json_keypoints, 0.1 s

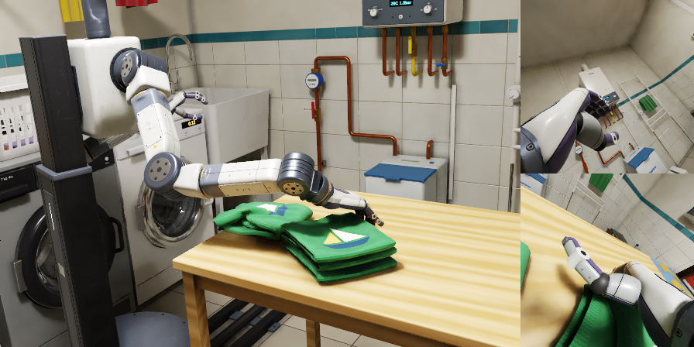R 262 -774 813, 19 -5 -98, 96 -22 19, 20, tips 116 39 44, 21 74 126, 4 74 125, -13 74 122, -29 103 103. L 457 141 982, 85 -34 -41, -38 15 -91, 40, tips 15 -19 124, 21 -75 125, 4 -74 125, -13 -75 121, -27 -77 109. Base. Camera -594 -1581 1314, 58 77 -28, 78 -62 -7
{"right": {"points": [239.4, -768.4, 931.1, 242.5, -769.6, 809.5, 280.7, -778.6, 817.2], "thumb": [115.9, 38.8, 43.7], "index": [21.2, 73.9, 125.6], "middle": [4.2, 73.9, 125.2], "ring": [-12.6, 74.4, 121.6], "little": [-29.0, 102.9, 102.8]}, "left": {"points": [355.9, 181.6, 1030.9, 446.0, 145.4, 954.3, 468.9, 136.2, 1009.0], "thumb": [14.8, -19.3, 124.4], "index": [20.9, -74.7, 125.4], "middle": [4.1, -74.1, 125.1], "ring": [-12.8, -74.8, 121.3], "little": [-27.3, -76.6, 109.4]}, "base": [0.0, 0.0, 0.000]}

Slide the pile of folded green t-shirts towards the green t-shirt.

{"right": {"points": [234.0, -765.4, 931.2, 237.8, -766.6, 809.7, 274.9, -774.3, 817.1], "thumb": [115.9, 38.7, 43.7], "index": [20.2, 70.6, 124.6], "middle": [4.2, 73.7, 125.2], "ring": [-12.5, 74.2, 121.6], "little": [-27.7, 104.7, 102.4]}, "left": {"points": [355.7, 181.6, 1030.9, 445.7, 145.5, 954.0, 468.8, 136.2, 1009.3], "thumb": [14.7, -18.8, 124.0], "index": [20.8, -74.0, 125.2], "middle": [4.1, -74.6, 125.2], "ring": [-12.8, -74.9, 121.3], "little": [-27.9, -76.2, 109.2]}, "base": [-0.1, 0.0, 0.000]}
